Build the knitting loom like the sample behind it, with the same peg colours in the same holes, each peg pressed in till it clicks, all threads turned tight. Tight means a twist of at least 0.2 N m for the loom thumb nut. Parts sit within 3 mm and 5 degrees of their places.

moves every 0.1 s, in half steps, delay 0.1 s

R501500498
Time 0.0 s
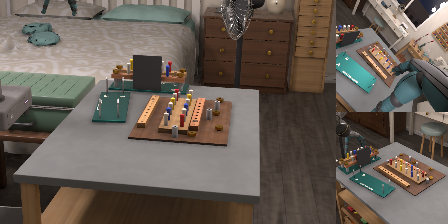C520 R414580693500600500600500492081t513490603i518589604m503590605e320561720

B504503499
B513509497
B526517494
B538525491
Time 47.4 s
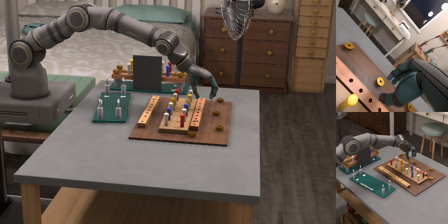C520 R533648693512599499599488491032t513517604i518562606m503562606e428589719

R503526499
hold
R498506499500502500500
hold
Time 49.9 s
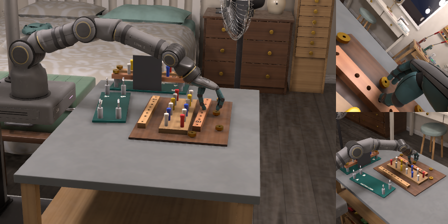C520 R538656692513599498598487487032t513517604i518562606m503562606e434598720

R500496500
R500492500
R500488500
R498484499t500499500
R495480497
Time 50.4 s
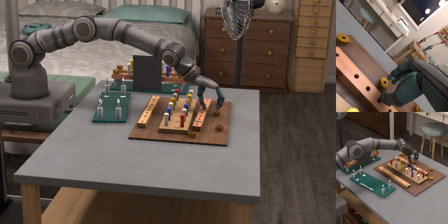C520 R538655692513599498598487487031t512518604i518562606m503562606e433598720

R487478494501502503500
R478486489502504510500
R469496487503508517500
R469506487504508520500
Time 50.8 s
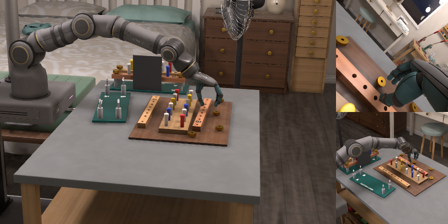C520 R536653692510599499598490486032t512517604i518562606m503562606e432596720

R474510489503508517500t501500500
R484510492
R489506495501504507500
R495502497
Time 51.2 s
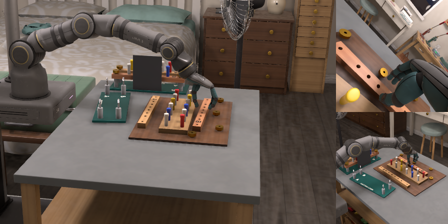C520 R532654690501600500598499482032t513517604i518562606m503562606e433596720

hold
hold
R500500500
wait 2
R501512498t500505500i500494500m501494500
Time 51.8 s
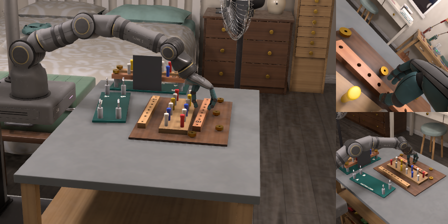C520 R531655690500600500598500481032t513517604i518562606m503562606e433596720

R501524498
R499532497i500493500m500494500
R499530497t500504500i500493500m500494500
R499522497t500504500i500498500m500497500
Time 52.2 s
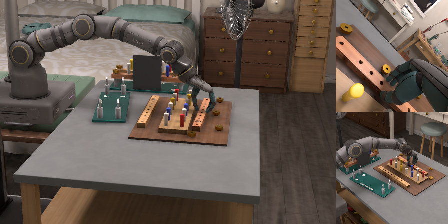C520 R531658690500600500598500481022t513522604i518556606m504556606e433597720

Rt500502500i499497499m500499499
Rt500507498i499494498m500498498
Rt501510497i499493497m500497498
Ri500494498m500497499
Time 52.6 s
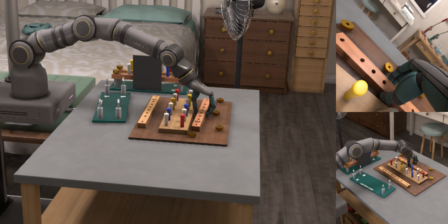C520 R531660690500600500598500481022t513520605i518555606m503555605e433598720

hold
R500500500t501509498
R500496500
R500482500500502500500
R500464500500508500500
R500448500500520500500
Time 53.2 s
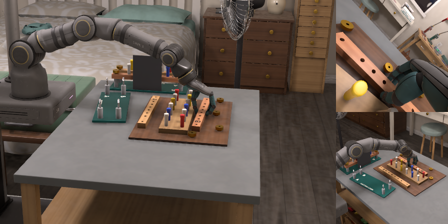C520 R531659690500600500598500480022t513521604i518555605m503556605e433598720

R498440499500532500500
R499436502500542500500
R497434501500548500500
R497436501500550500500
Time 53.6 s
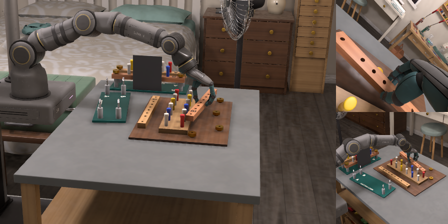C520 R531650690500600500593500463022t513521604i518555605m503556605e433595724

R496436500500550500500
R493436501500550500500
R490436502500550500500
R487438503500550500500
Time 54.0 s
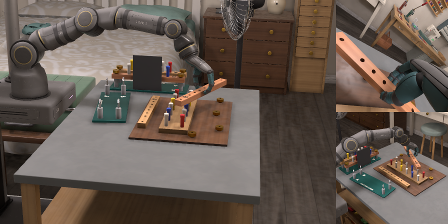C520 R530639690500600500579500439022t513521604i518555605m503556605e434594729

R484440505500548500500
R478448505498544499500
R471460508499540502500
R463474511499538502500
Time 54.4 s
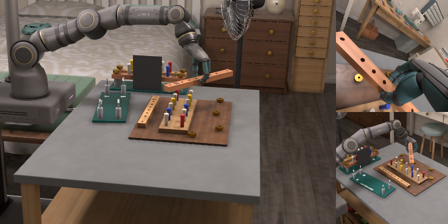C520 R528630691500600500560500420022t513521604i518555605m503556605e435597730

R456488512500540500500
R448496515500544500500
R443498517500546500500
R440498517499548502500
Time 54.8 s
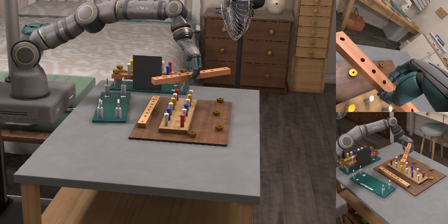C520 R521628693500600500540500408022t513521604i518555605m503556605e433592736

R438498517499550502500e486484547
R438498517500550500500
R438498517500550500500
R438498517500550500500
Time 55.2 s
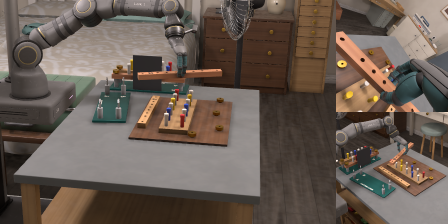C520 R511628696500600500513500401022t513521604i518555605m503556605e430588744

R438500517499550502500
R440500517499550502500
R440500517499550502500
R440498517502550501500
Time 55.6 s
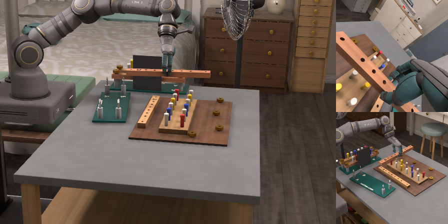C520 R501628699500600500484500401022t513521604i518555605m503556605e428586749

R438498517502550501500
R438498517502548501500
R438500517499548502500
R438500517499550502500
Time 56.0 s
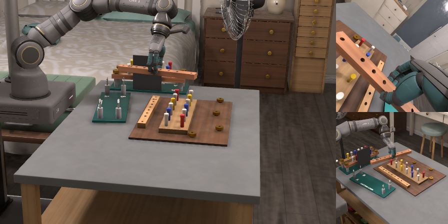C520 R491628702500600500457500410022t513521604i518555605m503556605e426585752

R440498517499550502500
R440498517500550500500
R440498517502550501500
R439498515502550501500
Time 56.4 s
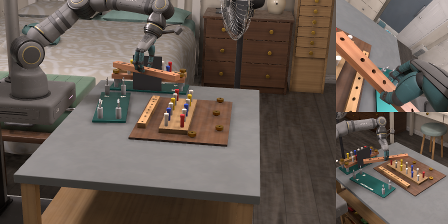C520 R481628705500600500434500425022t513521604i518555605m503556605e423583755

R438498517502550501500
R439498515499548502500
R440500517499548502500
R446506514499546502500
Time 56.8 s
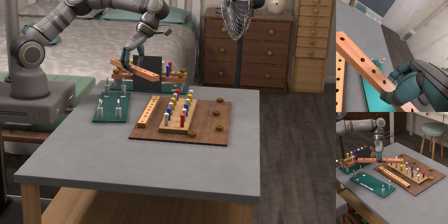C520 R471628708500600500415500447022t513521604i518555605m503556605e421581756

R454516513500544500500
R463530511502544501500
R471542508502544501500
R480548504502544501500
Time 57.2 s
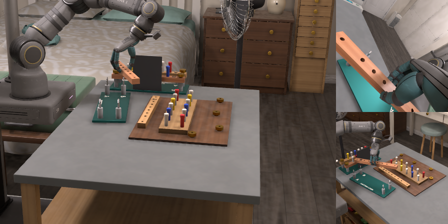C520 R463631710500600500405500470022t513521604i518555605m503556605e419579758

R488548501500540500500
R495540502500534500500
R497530501500526500500
R498520499500516500500
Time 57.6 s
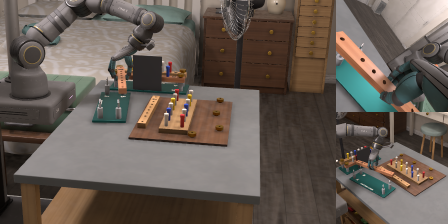C520 R461639711500600500400500492022t513521604i518555605m503556605e421582757

R499512497500510500500
hold
R501502498
hold
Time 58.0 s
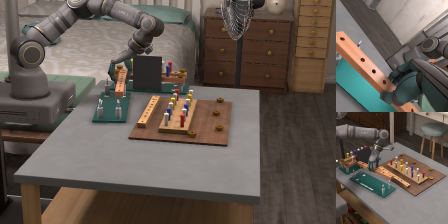C520 R461641711500600500400500498022t513521604i518555605m503556605e423583757

hold
R500500500502500501500
R498504499504502502500
R498508499505502503500
R498512499
R500512500
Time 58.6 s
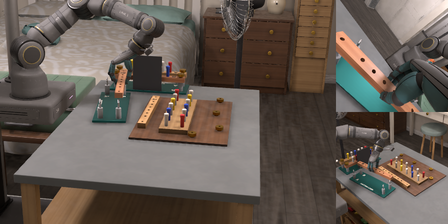C520 R461642711499600502400499499022t513521604i518555605m503556605e423584756

R500514500t502509498e506510505
R500512500
R500514500
R500510500
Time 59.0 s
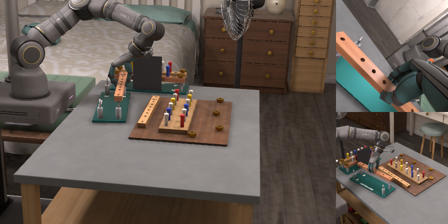C520 R461644711498600503400499499022t513521604i518555605m503556605e424585757

hold
R500498500
R501498498
hold
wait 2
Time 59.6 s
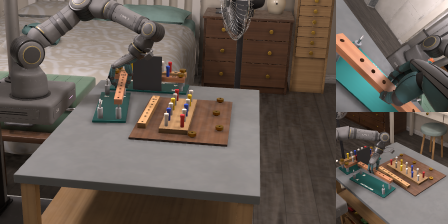C520 R461645711499600503400499499022t513521604i518555605m503555605e425585757

hold
R498500499
hold
R496500498
R496500498
R496500498
R498500499500502500500
R500500500
